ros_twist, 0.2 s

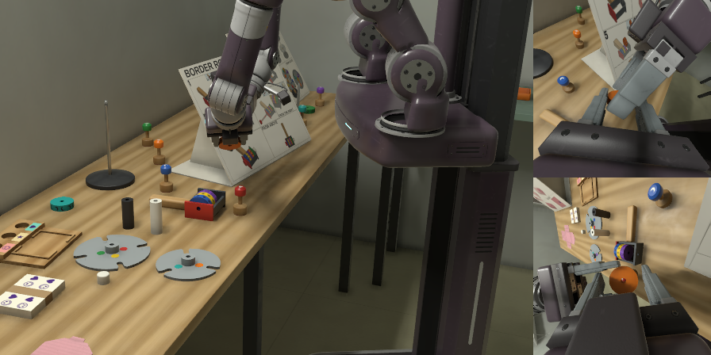R 391 -71 143, 39 60 -70, -6 -74 -67, 68. L 389 -56 146, -5 -77 -64, -100 1 7, 49. Base. Camera 461 1453 643, -10 -93 -36, -100 9 2

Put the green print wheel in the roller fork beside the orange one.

right_twist: {linear: {x: 0.002, y: -0.022, z: 0.026}, angular: {x: 0.00, y: 0.00, z: 0.00}}
right_gripper: {position: 0.068}
left_twist: {linear: {x: 0.000, y: 0.012, z: -0.015}, angular: {x: 0.00, y: 0.00, z: 0.00}}
left_gripper: {position: 0.045}
cmd_vel: {linear: {x: 0.000, y: 0.000}, angular: {z: 0.00}}
